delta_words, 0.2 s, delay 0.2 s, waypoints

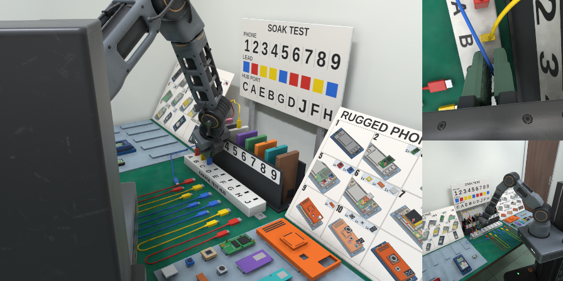R -10 432 927, -11 85 52, 84 -21 51, 8. Base. Camera 1307, 0 39 92, 100 0 0

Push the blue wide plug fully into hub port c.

R left 1 up 9 near 5 tipaway 0 open 21 B500500500
